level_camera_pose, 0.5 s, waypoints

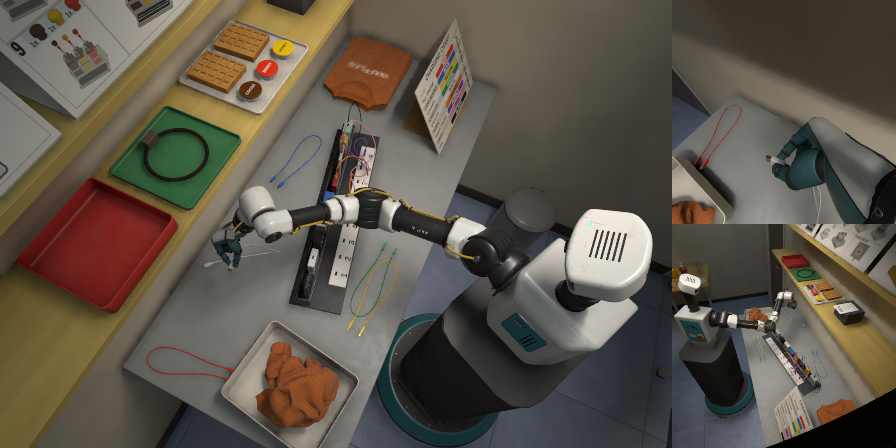R -260 1090 434, 7 88 -47, -93 22 29, 0, tips 17 36 125, 16 54 126, 6 44 66, -10 42 58, -21 41 53. Base. Camera 1352, 2 89 45, 100 -2 0
R435772359507588453407522529000t500500500i500500500m500500500r500500500l500500500 B500500500

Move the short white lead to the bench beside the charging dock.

R435761358507588454407523529000t500507498i501493497m500500499l501500500
